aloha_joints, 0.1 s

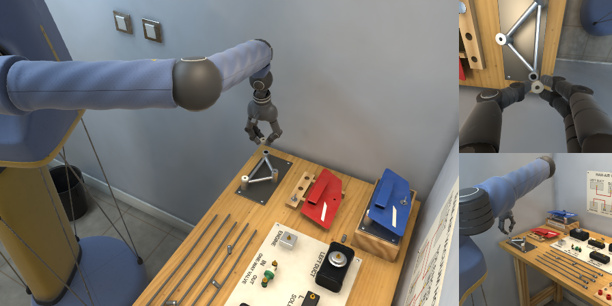R joints 96 4 -109 84 -68 3 13, 800 174 112, 10 6 -99, -92 39 -6, 13, tips 0 -18 176, 15 18 178, -15 18 178. Torso joints 821. Base. Camera 793 -991 1067, -8 74 -66, 99 11 0
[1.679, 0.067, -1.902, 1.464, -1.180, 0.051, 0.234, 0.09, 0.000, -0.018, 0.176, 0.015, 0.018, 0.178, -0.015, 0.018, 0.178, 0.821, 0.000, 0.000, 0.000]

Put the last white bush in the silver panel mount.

[1.675, 0.013, -1.909, 1.363, -1.235, 0.149, 0.189, 0.00, 0.000, -0.010, 0.173, 0.015, 0.011, 0.176, -0.015, 0.011, 0.176, 0.821, 0.000, 0.000, 0.000]
